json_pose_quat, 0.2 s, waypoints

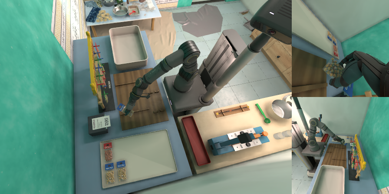R 502 144 111, 33 3 -94, 59 77 23, 32, tips 12 8 104, 12 67 105, 5 37 58. Base. Camera 489 485 1001, -13 -42 -90, -97 23 3
{"arm": {"position": [0.502, 0.144, 0.111], "rotation": [0.151, 0.330, 0.929, 0.070], "gripper": 0.032, "thumb": [0.012, 0.008, 0.104], "index": [0.012, 0.067, 0.105], "middle": [0.005, 0.037, 0.058]}, "base": [0.000, 0.000, 0.000]}

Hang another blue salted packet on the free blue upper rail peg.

{"arm": {"position": [0.495, 0.073, 0.128], "rotation": [0.196, 0.210, 0.955, 0.077], "gripper": 0.017, "thumb": [0.012, 0.011, 0.104], "index": [0.013, 0.064, 0.105]}}
